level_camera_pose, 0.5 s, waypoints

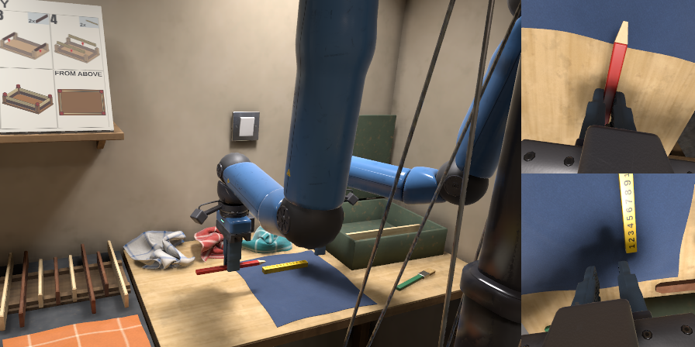R 172 478 1059, -1 100 0, -45 -1 89, 26. L -41 467 921, 0 100 0, 41 0 -91, 12. Base. Camera 549, 1 26 97, 100 -5 0
R543620515499600500455499589026 L490617480500600500541500409012 B500500500

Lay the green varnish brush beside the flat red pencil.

R570616513500600500449500586027 L500618489500600500541500409000
